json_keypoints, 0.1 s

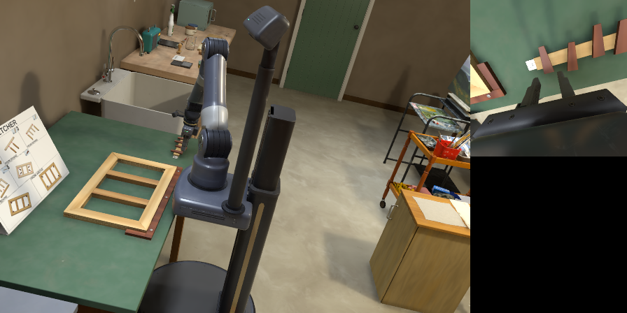R 217 -344 51, 7 0 -100, -1 -100 0, 37. Base. Camera -11 1493 1002, -1 -89 -46, -98 -9 20
{"arm": {"points": [208.4, -343.5, 171.1, 217.3, -315.3, 51.4, 216.8, -372.1, 51.5]}, "base": [0.0, 0.0, 0.000]}

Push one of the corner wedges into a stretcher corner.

{"arm": {"points": [208.6, -343.9, 169.0, 217.4, -315.6, 49.4, 216.8, -372.3, 49.3]}, "base": [0.1, 0.0, 0.000]}
